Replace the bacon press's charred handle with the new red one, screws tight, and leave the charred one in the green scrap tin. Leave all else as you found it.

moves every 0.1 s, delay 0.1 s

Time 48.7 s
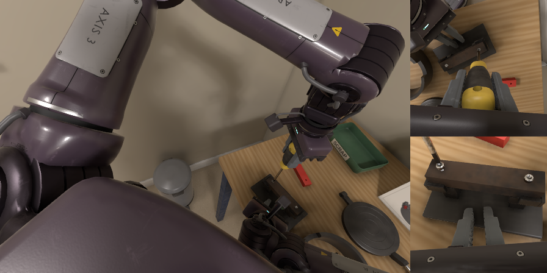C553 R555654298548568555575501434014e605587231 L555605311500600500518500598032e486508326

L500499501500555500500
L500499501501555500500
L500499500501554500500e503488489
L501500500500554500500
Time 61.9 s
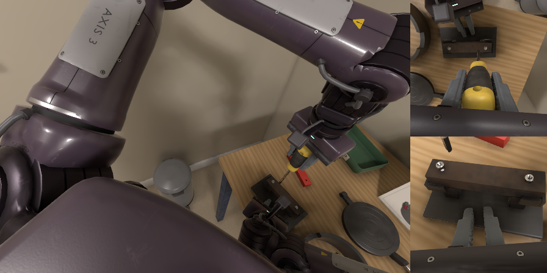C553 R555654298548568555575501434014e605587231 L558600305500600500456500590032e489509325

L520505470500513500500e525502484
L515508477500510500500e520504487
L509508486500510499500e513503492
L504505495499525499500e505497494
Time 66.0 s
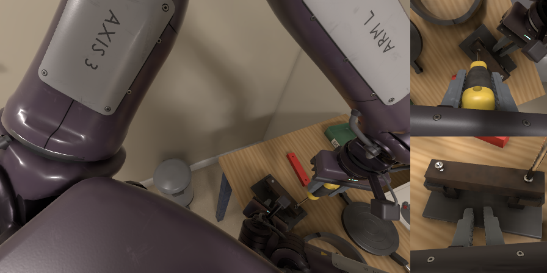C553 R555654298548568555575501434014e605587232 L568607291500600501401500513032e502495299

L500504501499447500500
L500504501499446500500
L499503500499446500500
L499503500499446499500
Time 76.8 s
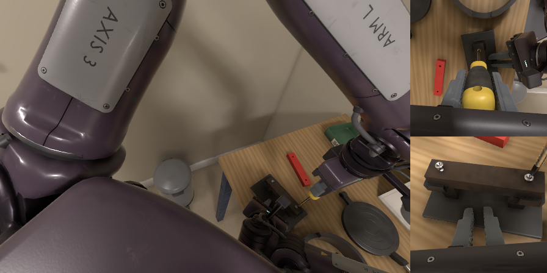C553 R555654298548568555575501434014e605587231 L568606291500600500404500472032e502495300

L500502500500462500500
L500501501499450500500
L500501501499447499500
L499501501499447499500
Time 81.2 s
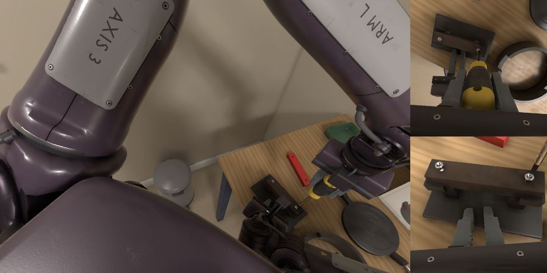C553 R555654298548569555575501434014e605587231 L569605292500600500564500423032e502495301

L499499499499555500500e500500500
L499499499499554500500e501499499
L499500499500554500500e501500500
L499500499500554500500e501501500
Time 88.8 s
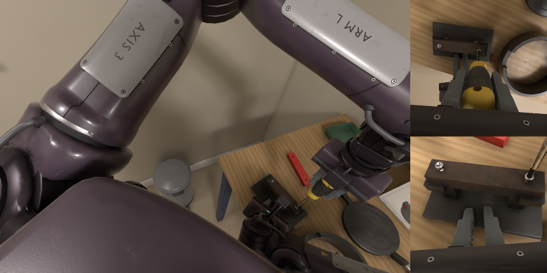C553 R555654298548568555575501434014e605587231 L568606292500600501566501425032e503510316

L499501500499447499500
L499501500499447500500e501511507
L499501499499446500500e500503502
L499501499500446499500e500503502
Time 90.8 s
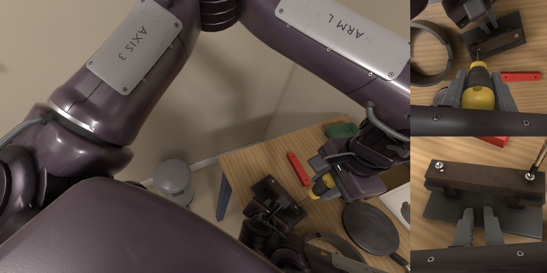C553 R555654298548568555575501434014e605587231 L567605291500600500506500600032e502511317

L500499501500554500500
L501499501500554500500e499486489
L500499501500554500500
L500499501500555500500e500485487
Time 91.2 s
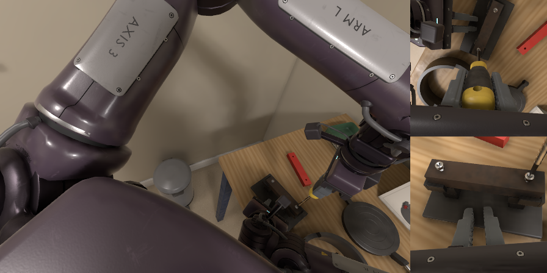C553 R555654298548568555575501434014e605587231 L568605291500600500570500571032e501506314

L500500501500554500500
L501500500500554500500
L501499500500555500500e500488484
L501499500500555500500
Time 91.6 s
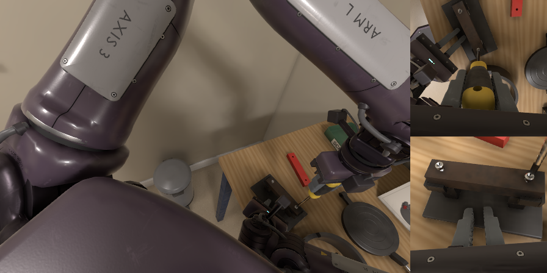C553 R555655298548569555575501434014e605587231 L568605292500600500600500496032e501501308

L500499499500554499500e500488483
L500499499500554499500
L500500499500554500500e501495490
L499500499500554501500e502501498
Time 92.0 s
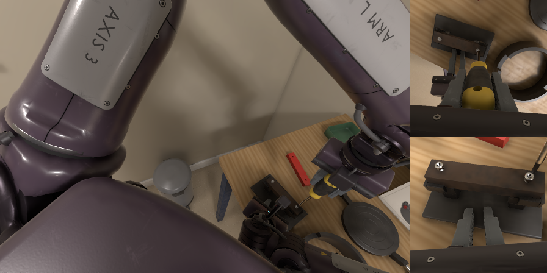C553 R555654298548568555575501434014e605587231 L569605291500600500564500423032e501495301

L500499499500554500500e501502501
L500499499500554500500e501500500
L498500499500555500500e501499499
L498500499500555500500e500500500
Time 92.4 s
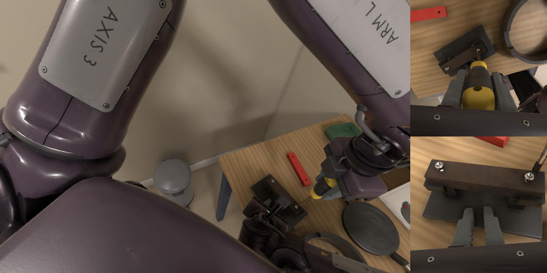C553 R555654298548569555575501434014e605587231 L569605291500600500487500401032e501495300

L498500499500554500500e500501500
L498499499500554500500e500500499
L498500500500552500500e501500500
L499503500500540501500e502503501
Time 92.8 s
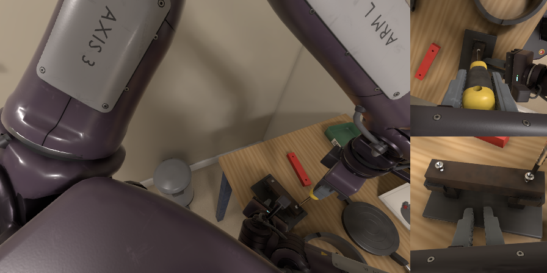C553 R555654298548568555575501434014e605587231 L568605290500600500418500443032e501494299

L499506500500521501500e504507506
L499504500500490500500e503510512
L500501501499462499500
L500501501499450499500
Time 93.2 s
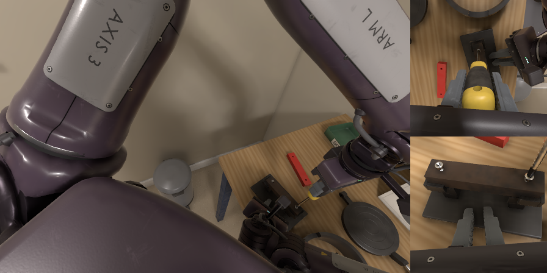C553 R555654298548568555575501434014e605587231 L568606291500600501408500460032e502498304

L500501501499447499500
L500501501500447500500
L500501501499447500500
L499501501499446499500
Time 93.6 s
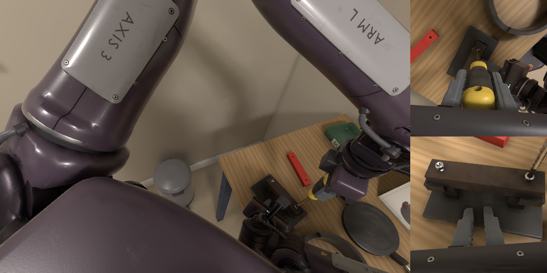C553 R555654298548568555575501434014e605587231 L569606291499600501463500407032e503504310

L499501500500447499500e501514512
L499501500499447500500
L499501501499447500500
L499501500499447499500e500511509
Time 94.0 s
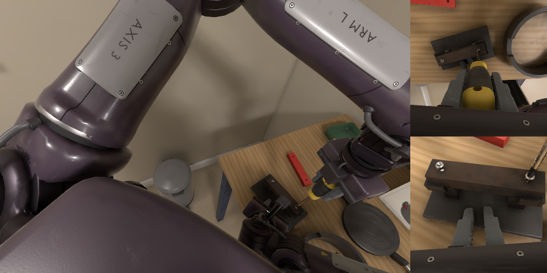C553 R555654298548568555575501434014e605587231 L569606291500600501532501405032e503508314

L499501500499446499500
L499501500499447499500e501512508
L499501500499447500500
L499501500499447500500e500506504
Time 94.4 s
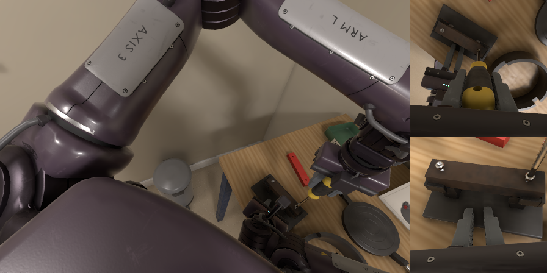C553 R555654298548568555575501434014e605587231 L568606292500600501590500456032e503512318

L499501499500447499500e499504503
L499501499500447499500e499500501
L499501499499447499500
L499501499499447499500e499501502
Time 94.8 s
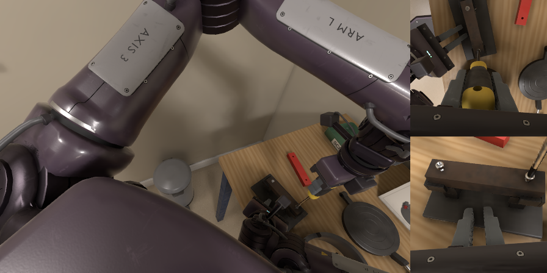C553 R555654298548568555575501434014e605587231 L568606292500600501594500534032e503514319

L500501499499447499500e500501501
L500501499500447500500e500500500
L500501499500448500500e500501500
L499501499500448499500e499500500
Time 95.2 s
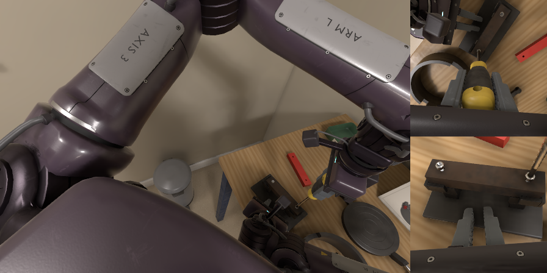C553 R555654298548568555575501434014e605587231 L568606291499600500531500595032e503514319

L499501499500451499500
L500501500500469499500
L500501500
hold
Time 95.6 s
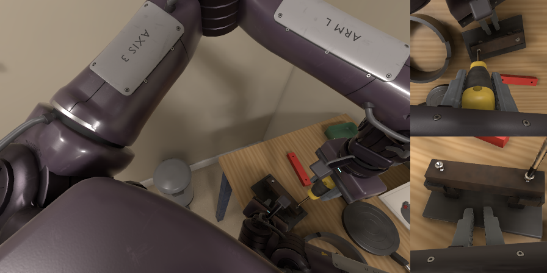C553 R555654298548568555575501434014e605587231 L568606291500600500477500597032e503515320

hold
L499498500500504500500e499495498
L499495500500511500500
L499495501500529500500
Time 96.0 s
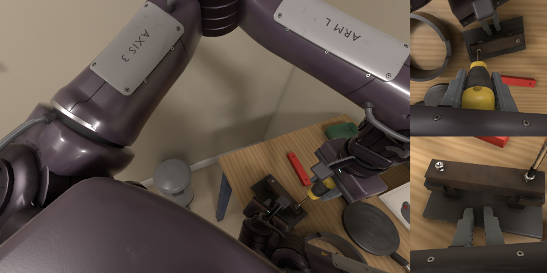C553 R555654298548568555575501434014e605587231 L567606291500600500477500597032e502515320

L499498501500546500500
L500499501500553500500e498486491
L500499501500554500500
L500499501500554500500
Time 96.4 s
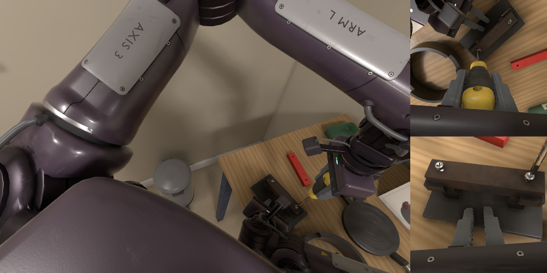C553 R555654298548568555575501434014e605587231 L567605291500600500536500593032e502510317

L501499501500554500500e500485488
L501499501500554500500
L500499501500554500500
L500500500500555500500e500487486
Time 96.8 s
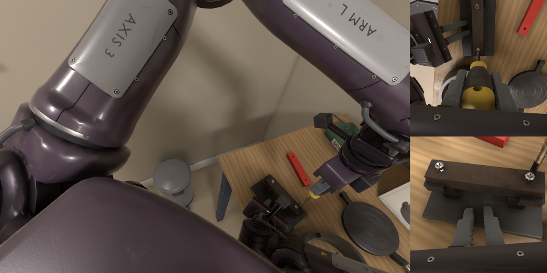C553 R555654298548569555575501434014e605587231 L568605292500600500596500527032e501503311

L501500500500555500500
L501499500500554499500
L500500499500554500500e500488483
L500499499500554500500
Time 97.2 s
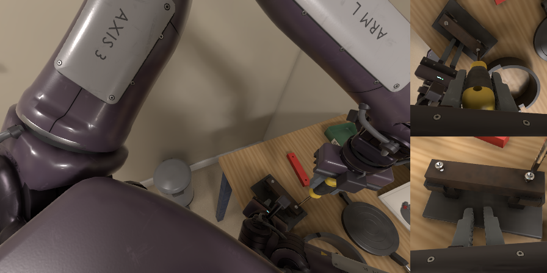C553 R555655298548569555575501434014e605587231 L569605292500600500590500456032e501498306

L500499499500555500500
L500499499500554500500e501497493
L499500499500554500500e501501499
L499500499499554500500e501501501
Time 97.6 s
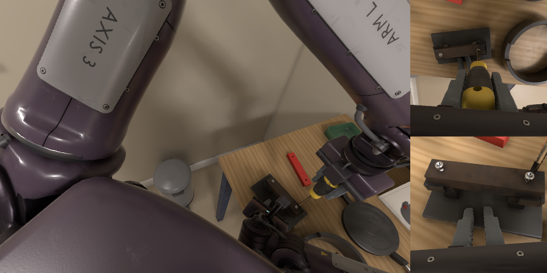C553 R555654298548568555575501434014e605587231 L569605291500600500518500402032e501494300

L499499499500555500500e501501501
L499499499500555500500e501500499
L498500499500554500500e500500498
L498500499500554500500e500500500
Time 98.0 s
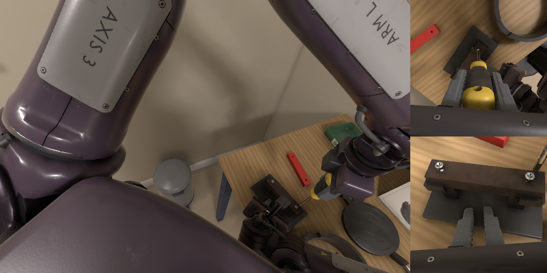C553 R555654298548569555575501434014e605587231 L569605291500600500448500415032e501494299

L498500499500552500500e501501501
L498503500500540500500e502503503
L498506500500521500500
L499504501500490500500
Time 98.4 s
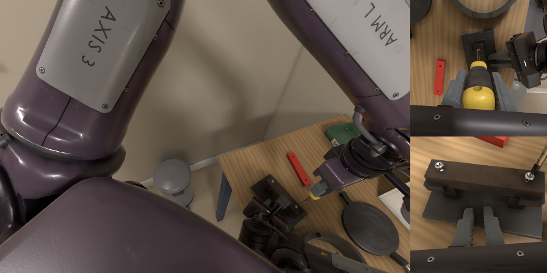C553 R555654298548568555575501434014e605587231 L568606290500600500403500475032e502495300

L500502500500462500500
L501501501499449500500
L500501501499447499500
L500501501499447499500
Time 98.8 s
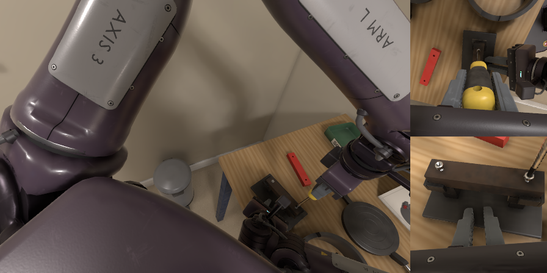C553 R555654298548568555575501434014e605587231 L569606291499600501430500429032e502499306

L500501501499446499500
L500501501499446499500
L500501500499447499500
L499501500499447500500e501514512
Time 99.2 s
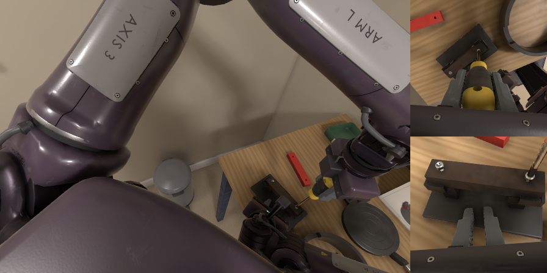C553 R555654298548568555575501434014e605587231 L569606291500600501502501400032e503505312

L499501501499446499500
L499501500499446499500
L499501500499447500500e501511508
L499501500499447500500
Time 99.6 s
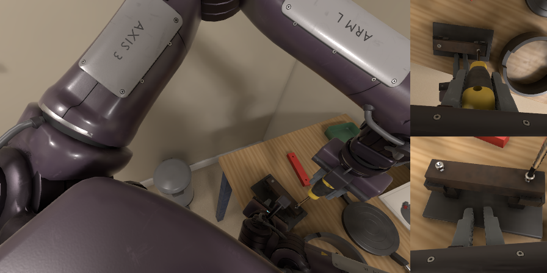C553 R555654298548568555575501434014e605587231 L569606292500600501573501432032e503510316

L499501500499446499500
L499501500499446499500e500513509
L499501500499447499500e499504504
L499501499500447499500e499502502
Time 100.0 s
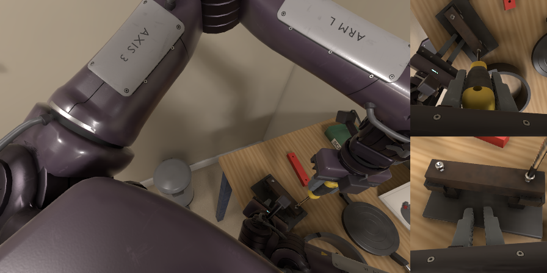C553 R555654298548568555575501434014e605587231 L568606292499600501600501495032e503514319

L499501499500447499500e499501501
L499501499499447499500e499502502
L500501500499446499500e500501501
L500501499500446500500e501502501
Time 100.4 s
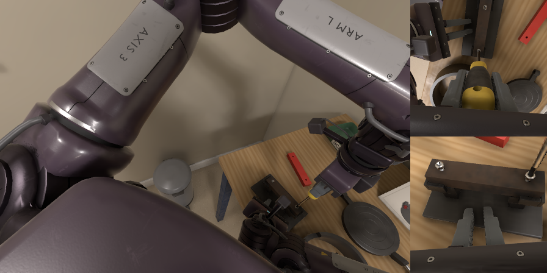C553 R555654298548568555575501434014e605587231 L568606292500600500574500568032e502514319

L499501499500447499500e500502501
L499501499500447499500e499502502
L500501499500451499500e500500500
L500501499500469500500
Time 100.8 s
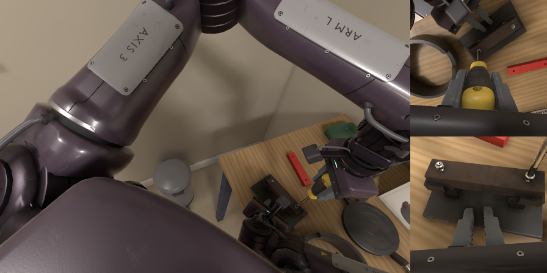C553 R555654298548568555575501434014e605587231 L568606291500600500493500600032e503514319

hold
hold
hold
L499498500499504499500
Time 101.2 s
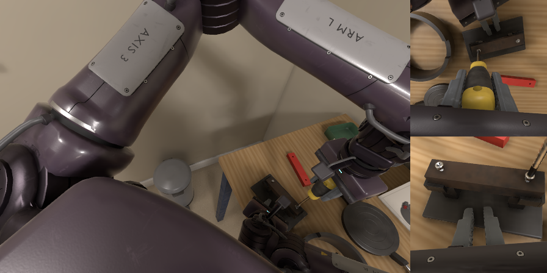C553 R555654298548568555575501434014e605587231 L568606291499600500475499597032e503514319

L499495500499510499500
L499495501500525500500e498490495
L499497501500539500500e499487492
L499499501500545500500
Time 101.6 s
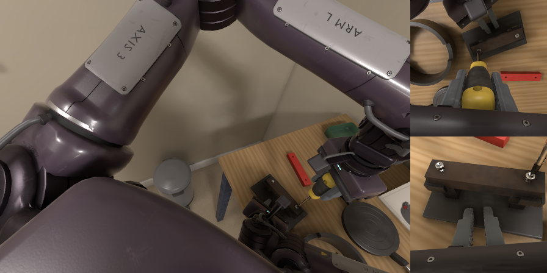C553 R555654298548569555575501434014e605587231 L568605291500600500495500600032e502512318

L500499501500546500500
L500500502500547500500e500487489
L501499502500547500500
L500499501500546500500
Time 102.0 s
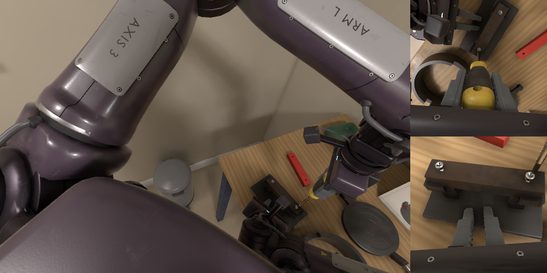C553 R555654298548569555575501434014e605587231 L568605292500600500560501580032e501507314

L500500500500544499500
L500503500500535499500
L500506500500520500500e503497493
L499505500500489500500e503503500
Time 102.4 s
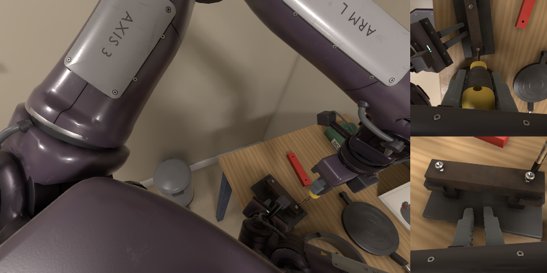C553 R555654298548568555575501434014e605587231 L568605292500600500596500528032e501503311

L498504499500461500500
L498504500500448500500
L498504500500445500500
L498504499499445500500e501516512
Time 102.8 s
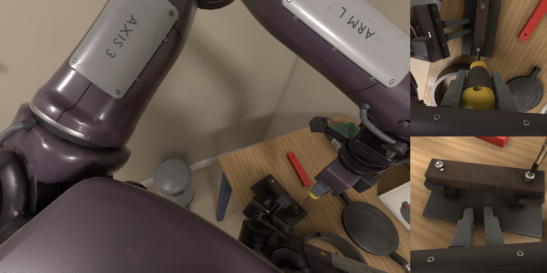C553 R555655298548568555575501434014e605587232 L568605292500600501576500565032e502506314

L498504499499445500500e501515510
L499504498499444500500e502516510
L499504499499448500500
L499504499499468500500
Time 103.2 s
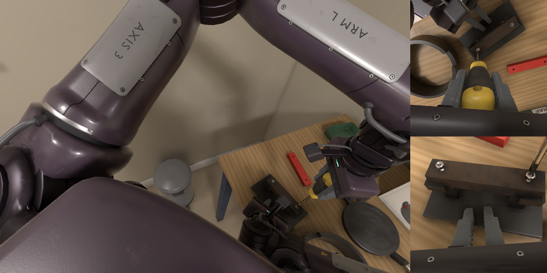C553 R555654298548568555575501434014e605587231 L568605291500600501504499600032e502511317

L499504499499488500500
hold
hold
L498501500499503500500
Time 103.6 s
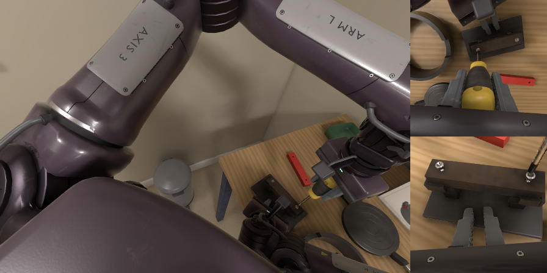C553 R555654298548568555575501434014e605587231 L568605291500600501476499597032e503513319

L498498500499509500500
L498497500499524500500
L499497501500539500500
L499499501500545500500e499487491
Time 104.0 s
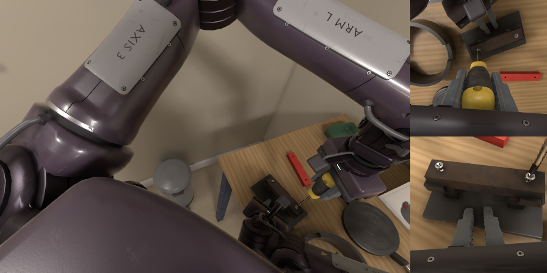C553 R555654298548569555575501434014e605587231 L567605291500600500503500600032e501511318

L500499501500546500500
L500499501500546500500
L500500502500547500500e500488490
L501500501500547500500
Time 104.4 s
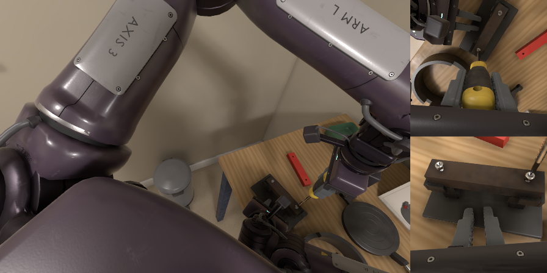C553 R555654298548568555575501434014e605587231 L567604292500600500560500580032e501507315

L500500500500544500500
L500503500500535500500
L500505501500520499500
L499504500500489499500e502504502
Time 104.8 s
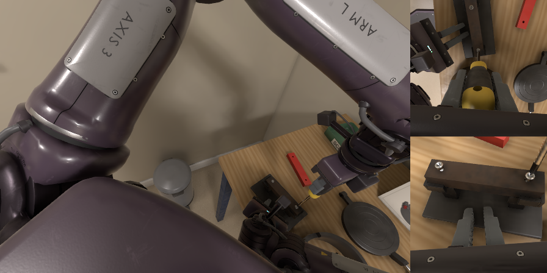C553 R555654298548568555575501434014e605587231 L568605292500600500596500528032e501503311

L499502499500460499500e501510508
L499501499500448500500
L499501500500446500500
L499501499500445499500e501515512
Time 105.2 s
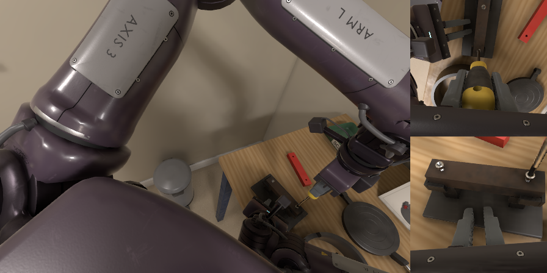C553 R555654298548568555575501434014e605587231 L568606292500600500569500573032e502508315

L498501499500445499500
L499501499500445499500
L499501500499449500500e502515509
L499501500499468500500
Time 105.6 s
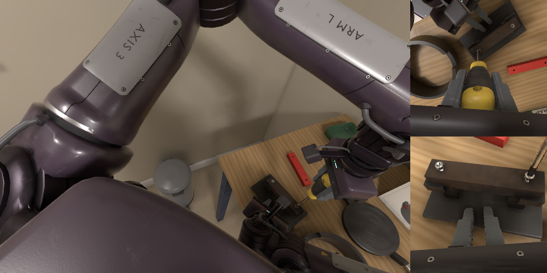C553 R555654298548568555575501434014e605587231 L567606291500600501494499600032e502514319

L499501500
L499501500500498500500
hold
R500506498 L499500500
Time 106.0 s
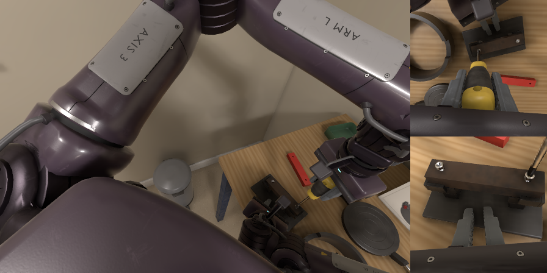C553 R555654298548568555575501434014e605587231 L567606291500600500476500597032e502514320

R497497494 L499495500
R493485490 L498489501500499499500
R488467487 L493488507498500496500
R486458484500498500509e505494496 L487491514496500493500
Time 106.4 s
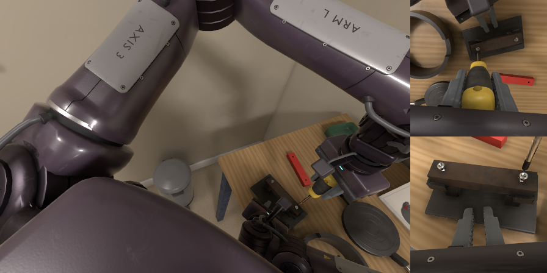C554 R552650294547570554575500434014e605587230 L566603291501600500475501597032e500513319

R492467490500491500500e512487490 L481492524493500489500
R501481498499485499500 L477491532491500486500
R507489502499483499500 L475490535490500485500e429513530
R509491501500482500500 L476489535490500485500e428515521
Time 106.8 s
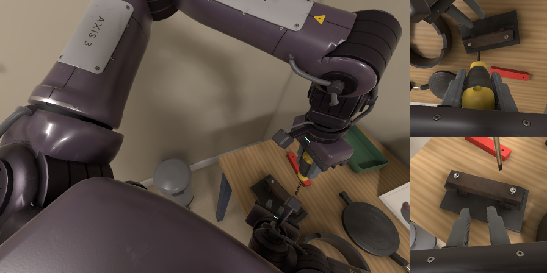C554 R552637291536570562586500450023e612580222 L558599305522597486477518596032e472517335

R508492500500482500500 L476488534491500485500
R508493499500482500500 L476488533491500485500
R508496499500482500500 L476488533491500485500
R508498500500482500500e502500451 L476489534491500485500
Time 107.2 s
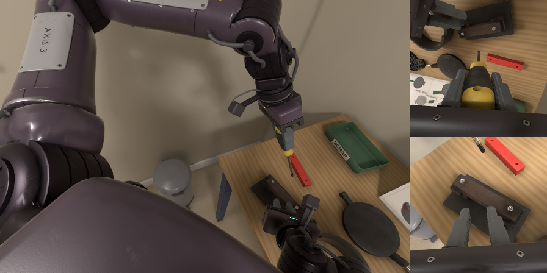C554 R555634292520570568596499472023e618575210 L549594318541588475483534592032e449524338

R508500499499482500500e501497458 L476489534490500485500
R508501498499482500500 L477488532491500486500
R508500499500482501500 L482490526493500489500
R509500499500482501500 L488493518495500492500
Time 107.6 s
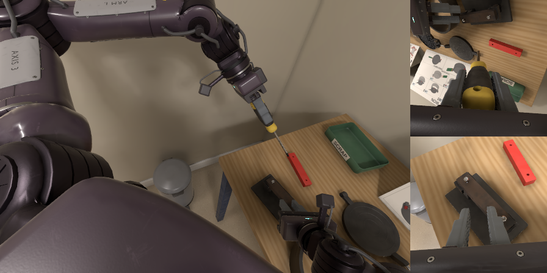C554 R560634292499571571600499503023e620569190 L538589334559571463493550586032e424536333

R509500499499482500500 L494496508
R509500498499482500500
R509500497500482500500
R508500498500482500500 L500499498500500499500
